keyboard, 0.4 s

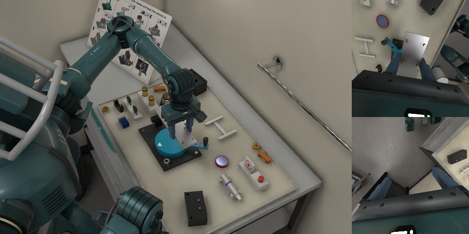R -58 767 325, 0 100 0, 12 0 99, 110. L 16 908 805, 0 100 0, -88 0 -47, 49. Base. Camera 1935, 0 72 69, 100 0 0

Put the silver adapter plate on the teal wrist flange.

L> a1 f8 w1 x10
